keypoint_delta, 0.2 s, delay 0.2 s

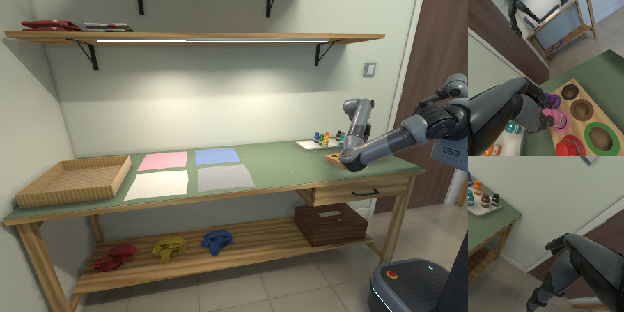R 1096 284 1331, 0 100 0, -17 0 98, 96, tips 17 -13 122, 29 106 123, 6 107 125, -18 107 121. L 709 389 1240, 1 100 0, -89 1 -46, 13, tips 17 -32 124, 25 -61 124, 6 -62 125, -14 -43 56. Base. Camera 489, -1 36 93, 100 2 0

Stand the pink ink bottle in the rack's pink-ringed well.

L500511500512499507488499494t502482494i499508497m500510495r500501500
